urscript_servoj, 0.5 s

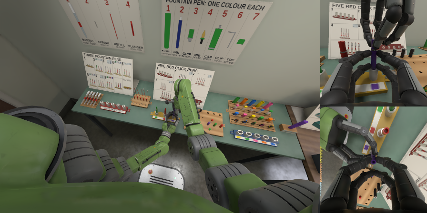R joints -23 18 20 65 134 128 133, 533 -10 99, 0 0 -100, 92 40 0, 6, tips 19 -11 146, 18 11 146, -18 6 144, -18 -5 144. L joints -39 -3 -4 65 35 50 38, 518 7 54, 99 -15 -2, -15 -99 0, 9, tips 19 13 146, 18 -12 146, -18 -12 146, -18 13 146. Torso joints 805. Base. Camera 99 15 838, 51 11 -86, 22 -98 0
servoj([-0.3937, 0.3106, 0.3419, 1.1353, 2.3439, 2.2331, 2.3234]) # right
rq_move(244) # right
set_thumb([0.019, -0.011, 0.146]) # right
set_index([0.018, 0.011, 0.146]) # right
set_middle([-0.018, 0.006, 0.144]) # right
set_ring([-0.018, -0.005, 0.144]) # right
servoj([-0.6842, -0.0570, -0.0668, 1.1270, 0.6193, 0.8704, 0.6564]) # left
rq_move(237) # left
set_thumb([0.019, 0.013, 0.146]) # left
set_index([0.018, -0.012, 0.146]) # left
set_middle([-0.018, -0.012, 0.146]) # left
set_ring([-0.018, 0.013, 0.146]) # left
set_torso([0.805])
set_base([0.000, 0.000, 0.0000])

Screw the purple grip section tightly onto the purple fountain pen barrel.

servoj([-0.3972, 0.2972, 0.3084, 1.2036, 2.3186, 2.2709, 2.8216]) # right
rq_move(239) # right
set_thumb([0.019, -0.012, 0.146]) # right
set_index([0.018, 0.012, 0.146]) # right
set_middle([-0.018, 0.007, 0.144]) # right
set_ring([-0.018, -0.006, 0.144]) # right
servoj([-0.6837, -0.0544, -0.0678, 1.1236, 0.6180, 0.8715, 0.6579]) # left
rq_move(255) # left
set_thumb([0.019, 0.008, 0.144]) # left
set_index([0.018, -0.003, 0.143]) # left
set_middle([-0.018, -0.004, 0.143]) # left
set_ring([-0.018, 0.007, 0.144]) # left
set_base([0.000, 0.000, -0.0002])
